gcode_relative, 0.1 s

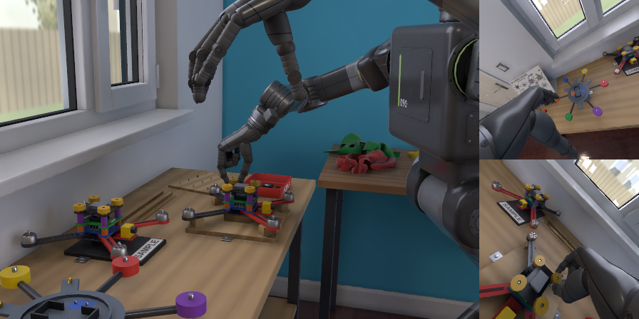R 426 -209 862, 0 1 -100, 99 -13 0, 8, tips 11 30 124, 16 63 125, 6 44 64, -10 41 57, -22 42 52. L 449 386 1136, 0 0 -100, -100 0 0, 96, tips 15 12 123, 21 -106 124, 4 -106 125, -13 -107 122, -28 -104 102. Camera 509 978 1194, -8 -97 -23, -100 8 2

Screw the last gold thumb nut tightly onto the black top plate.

T1 G91 G1 X0.0 Y0.0 Z0.0 A-0.1 B0.1 C-4.6 S0.0
T1 M100 (thumb) 0.8 2.8 -1.5
T1 M100 (index) 0.8 -2.5 -1.0
